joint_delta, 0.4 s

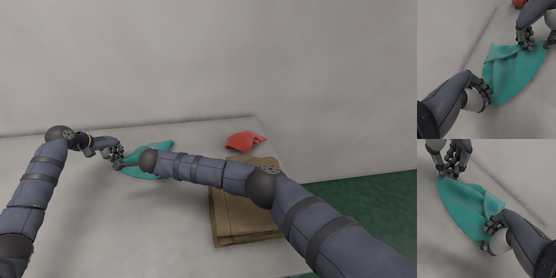R joints 66 -13 -88 59 29 -70 73, 574 189 817, 3 0 -100, 99 15 3, 22, tips 14 28 124, 21 65 125, 4 64 125, -12 64 122, -27 68 109. L joints 36 36 -10 71 60 -73 -37, 628 374 837, 2 -2 -100, -83 55 -3, 1, tips 16 -41 123, 21 -58 125, 4 -56 125, -12 -51 122, -28 -53 109. Torso joints 671. Base. Head 0 42. Camera 133 0 1390, 74 0 -67, 0 -100 0

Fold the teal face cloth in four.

R499499500491502506496485t501507500i500491500m500492500r500490500l500490500 L501500500498500500499499t501489496i500509497m500503499r500500500l500499500 B500500500
